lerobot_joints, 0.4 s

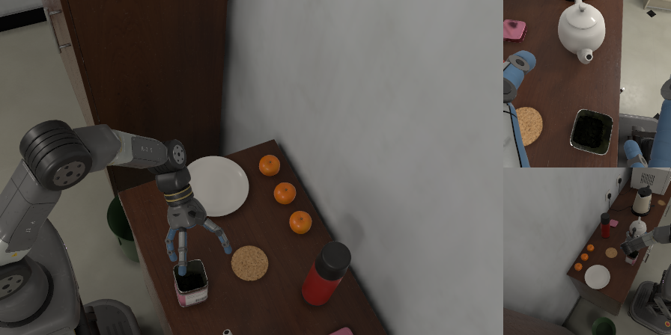R joints -13 33 107 -52 63 -95, 400 -75 1079, 5 -72 -70, -79 40 -46, 119, tips 0 -66 123, 95 0 110, 0 66 123, -95 0 110. Torso joints 342. Camera 224 -500 2189, 29 44 -85, 90 -42 8
{"j1.pos": -13.3, "j2.pos": 33.2, "j3.pos": 106.6, "j4.pos": -52.5, "j5.pos": 62.9, "j6.pos": -95.5, "grip.pos": 94, "thumb_x.pos": 0.0, "thumb_y.pos": -66.0, "thumb_z.pos": 123.1, "index_x.pos": 94.5, "index_y.pos": 0.0, "index_z.pos": 110.1, "middle_x.pos": 0.0, "middle_y.pos": 66.0, "middle_z.pos": 122.8, "ring_x.pos": -94.5, "ring_y.pos": 0.0, "ring_z.pos": 110.1, "t1.pos": 341.6}

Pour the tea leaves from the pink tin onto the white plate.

{"j1.pos": -15.1, "j2.pos": 43.5, "j3.pos": 104.0, "j4.pos": -47.3, "j5.pos": 58.7, "j6.pos": -114.0, "grip.pos": 94, "thumb_x.pos": 0.0, "thumb_y.pos": -66.2, "thumb_z.pos": 123.0, "index_x.pos": 96.7, "index_y.pos": 0.0, "index_z.pos": 108.0, "middle_x.pos": 0.0, "middle_y.pos": 65.5, "middle_z.pos": 122.7, "ring_x.pos": -96.7, "ring_y.pos": 0.0, "ring_z.pos": 108.0, "t1.pos": 341.6}
